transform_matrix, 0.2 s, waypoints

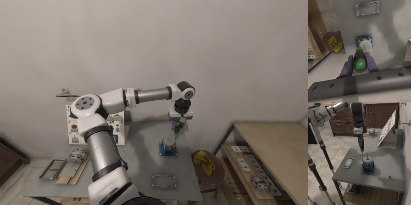R 595 -234 277, -1 0 -100, 16 99 0, 33. Base. Camera 255 -20 714, 79 -19 -58, -23 -97 0
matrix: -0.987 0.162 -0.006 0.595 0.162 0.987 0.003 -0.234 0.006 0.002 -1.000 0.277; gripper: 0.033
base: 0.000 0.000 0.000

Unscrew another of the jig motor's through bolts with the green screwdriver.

matrix: -0.763 0.647 -0.003 0.595 0.647 0.763 0.006 -0.235 0.006 0.002 -1.000 0.277; gripper: 0.024
